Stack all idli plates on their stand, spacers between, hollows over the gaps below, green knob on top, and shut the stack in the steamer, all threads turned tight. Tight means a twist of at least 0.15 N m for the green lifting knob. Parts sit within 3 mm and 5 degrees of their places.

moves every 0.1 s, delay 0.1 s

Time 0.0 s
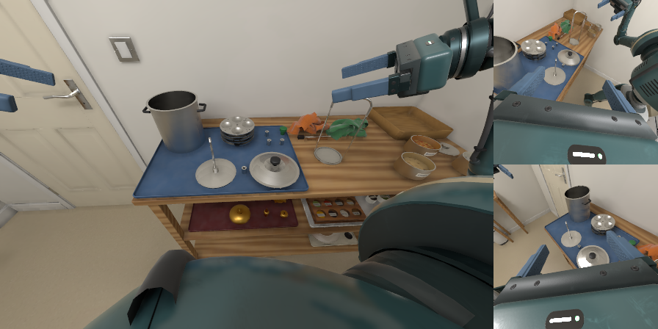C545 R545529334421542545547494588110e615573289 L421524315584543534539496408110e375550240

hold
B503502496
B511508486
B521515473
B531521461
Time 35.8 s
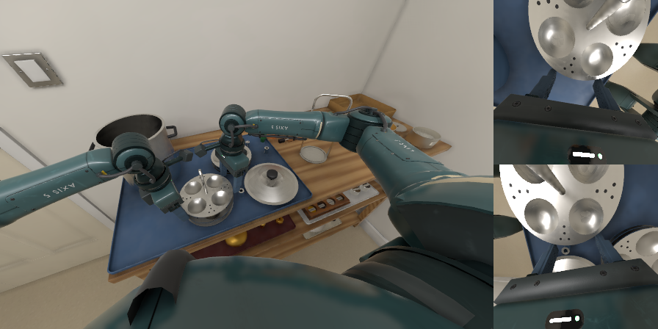C545 R487606334489599491441501581071e568553331 L454605312510599507559500419071e389555263

hold
hold
R497500498 L502499500
R501499500 L499498498
R503493502 L496493497
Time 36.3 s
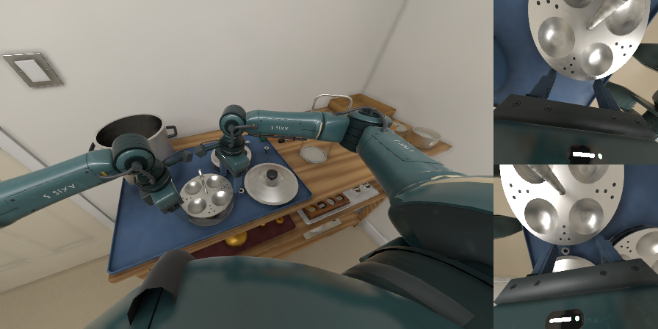C545 R487606334488599490440501580071e569554331 L454605312511599508559500419070e389555262

R505486503499501502500 L495487495
R506484501498505504500 L493487494
R508487498496508508472 L491490494
R511496497495510511500 L488490493
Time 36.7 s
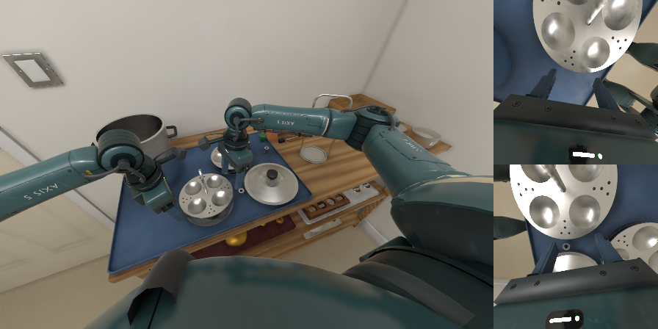C545 R489602334484598489443500582070e572552330 L452601310512599508559500419070e387553260

R513504496494512511500 L487487491
R511512496494512511500 L485483490
R508517497495511511500 L485480490
R506516498496509508500 L486479491
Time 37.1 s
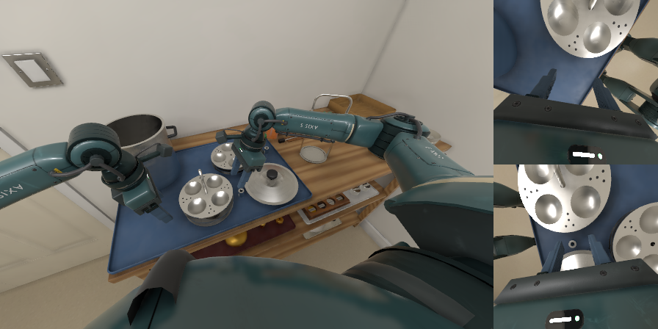C545 R493602333466593485458499591043e586555325 L447595307512599509559500419070e382550255

R504511499497506505500 L488478492
R502506500 L488477492
R500502500500500501500 L487478492
R500500500500500501500 L488479492
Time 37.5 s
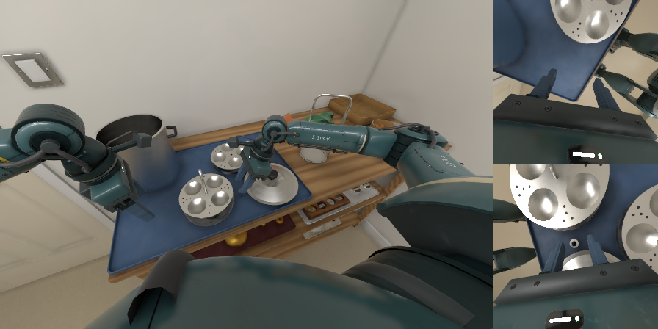C545 R495608332456589484467500594042e592558321 L440583302512599509559500419070e378544248

L489481493
L492484494
L493487495
L495491497
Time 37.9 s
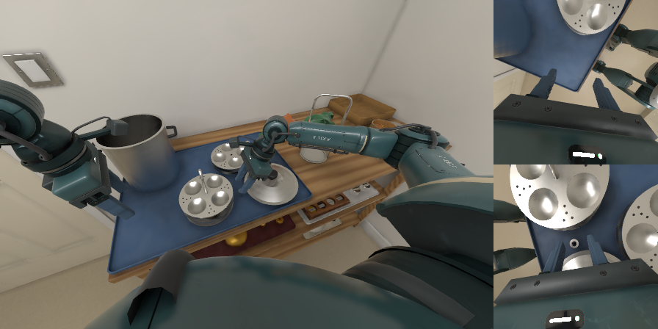C545 R495608332456588484467500594042e593558320 L436576299512599508559500419070e376541245

L496494498
L498497499
hold
hold
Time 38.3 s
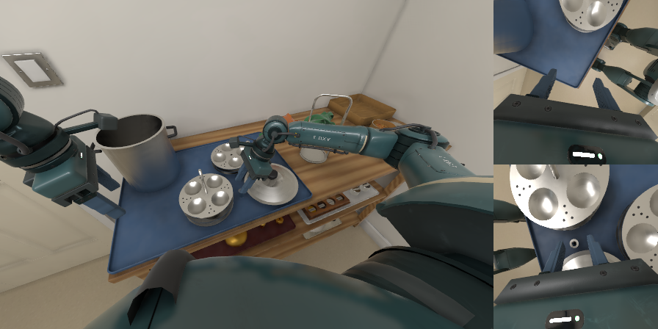C545 R495608332456588484467500594042e593558320 L435573298512599508559500419070e376540244

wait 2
R499506498
R499512497
R499516497
R499516497
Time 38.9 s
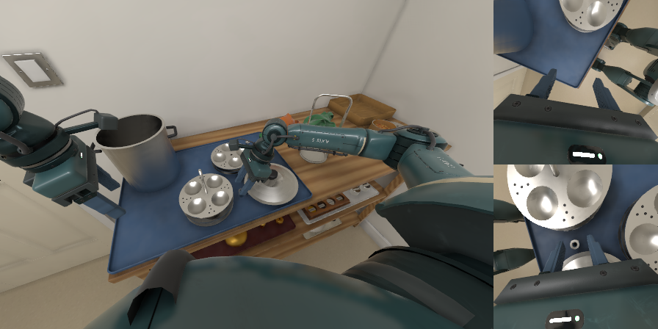C545 R495611331456588484467500594042e592560320 L435573298512599508559500419070e376540244

R500513498
R500510499
R500505500
hold
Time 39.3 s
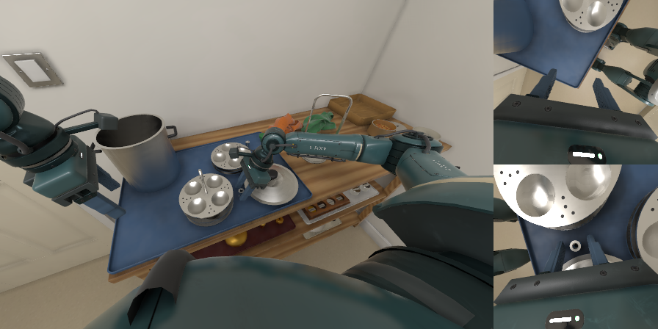C545 R495616331456588484467500594042e592562320 L435573298512599508559500419070e376540244

hold
R500500500500500500460
R500500500500500500460
R500500500500500500462
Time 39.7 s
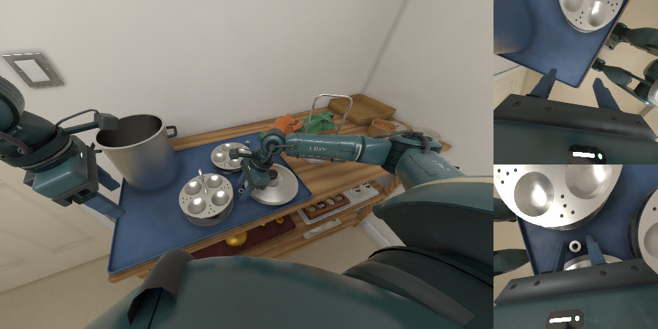C545 R495616331456588484467500594029e592562320 L435573298512599508559500419070e376540244

hold
hold
hold
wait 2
R500491500500503500500
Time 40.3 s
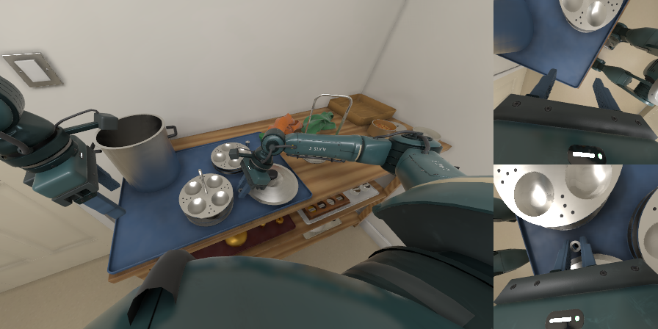C545 R495616331456588484467500594018e592562320 L435573298512599508559500419070e376540244

R499481501500508500500
R498473501500513500500e504486502
R497468500500516500500
R496465500500517500500
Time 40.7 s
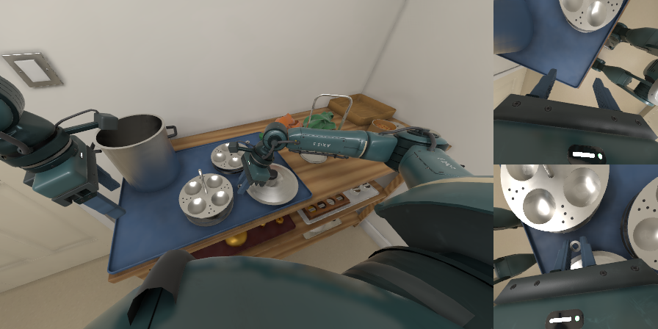C545 R494607331454588491481500598018e594556320 L435573298512599508559500419070e376540244

R495464500500518500500
R494465499500518500500
R491466496500518501500
R488468494500519501500
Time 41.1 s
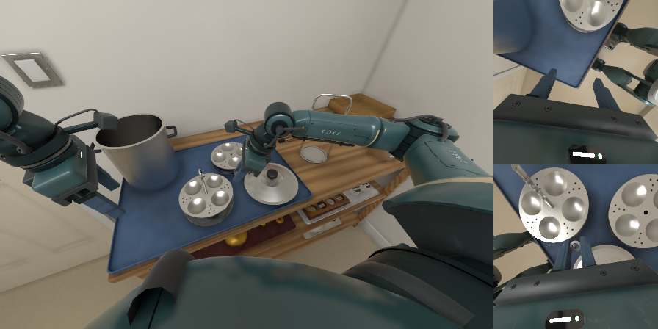C545 R493593331453588502504500600018e593553321 L435573298512599508559500419070e376540244

R486470493500519500500
R483472491500518500500
R480473489500518500500
R477478486499518500500
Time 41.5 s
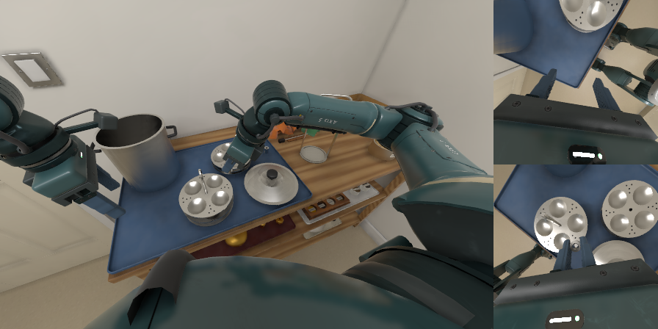C545 R486579327456588517535500594018e580547328 L435573298512599508559500419070e376540244

R475486485500517501500
R477494487500513501500
R483498489500509500500e473492506
R491500494
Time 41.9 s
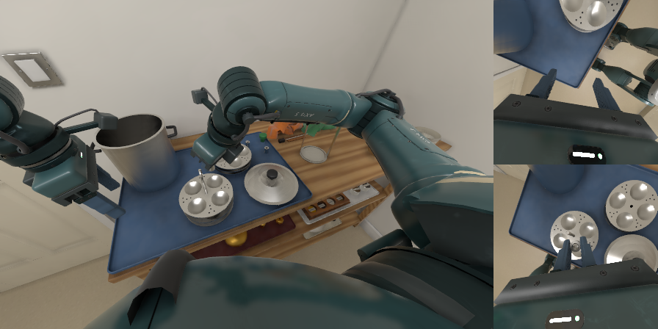C545 R476573321461588526555500584018e565543333 L435573298512599508559500419070e376540244

R497500498500501500500
hold
hold
hold
hold
